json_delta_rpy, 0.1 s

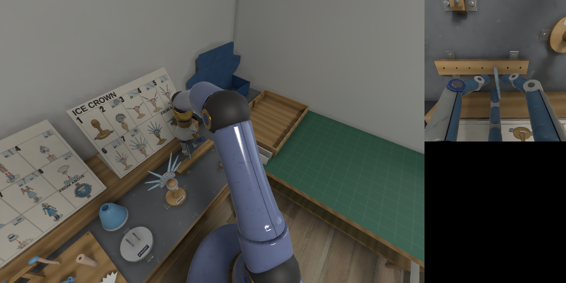R 578 132 96, -1 0 -100, -16 99 0, 25, tips 0 -21 147, 17 10 147, -18 10 147. Base. Camera 19 135 725, 67 -14 -73, -20 -98 0

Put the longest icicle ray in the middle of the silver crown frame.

{"arm": {"position": {"x": -0.2, "y": 0.0, "z": -6.8}, "grip": 0.17}}
